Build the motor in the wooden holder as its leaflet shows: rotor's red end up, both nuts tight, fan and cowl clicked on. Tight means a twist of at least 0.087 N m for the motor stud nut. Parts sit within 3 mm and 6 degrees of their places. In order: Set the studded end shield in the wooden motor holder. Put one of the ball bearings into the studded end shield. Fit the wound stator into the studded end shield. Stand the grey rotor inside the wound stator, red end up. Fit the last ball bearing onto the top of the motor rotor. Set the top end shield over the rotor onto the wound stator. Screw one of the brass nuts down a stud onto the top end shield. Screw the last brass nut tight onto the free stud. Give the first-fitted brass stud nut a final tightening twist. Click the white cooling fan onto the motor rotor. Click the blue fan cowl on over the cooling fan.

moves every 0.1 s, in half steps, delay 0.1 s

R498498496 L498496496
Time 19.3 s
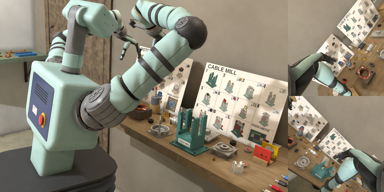C519 R521563547500600500584500555081t513490603i518589604m503590605e533528466 L489578622500600500416500445081t513510603i518411604m503410605e405566631

R498490496 L498488496e499490498
R496472495502500499500e488472492 L496472495502500499500e493468494
R495456493e480452489 L495456493e492452491
R494450492e481448491 L495450493e494446492
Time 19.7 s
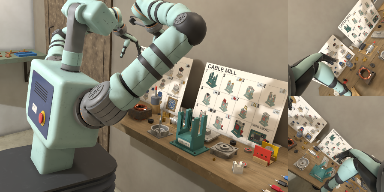C519 R521559547500600500584500555081t513490603i518589604m503590605e532525466 L489575622500600500416500445081t513510603i518411604m503410605e404562631

R498456494e484452494 L498454496e499450492
R504468500e490458498 L504466498e500458494
R508486503e496476502 L507484501e501474497
L504498500498500501500
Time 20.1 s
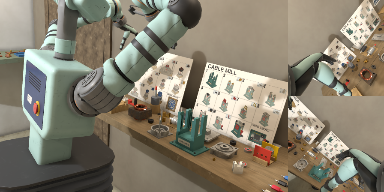C519 R520551547500600500584500555081t513490603i518589604m503590605e528514464 L488566622501600500416501445081t513510603i518411604m503410605e403551629

R504500498500500500500 L502502499
hold
R498494494500500500500
hold
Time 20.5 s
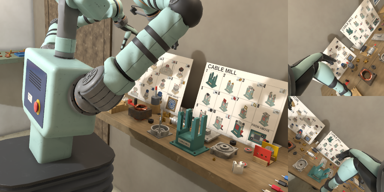C519 R521551547500600500584500555081t513490603i518589604m503590605e528513464 L489567623500600499416500445081t513510603i518411604m503410605e403550629

B500503501
B502510502
B504520505
R495498509 B505531507
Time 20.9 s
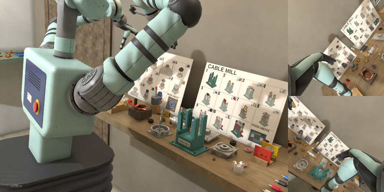C519 R520551548500600501584500555081t513490603i518589604m503590605e527513466 L488566624500600500416500445081t513510603i518411604m503410605e401550630

B506540509
B508548512
B509555513
B509560514
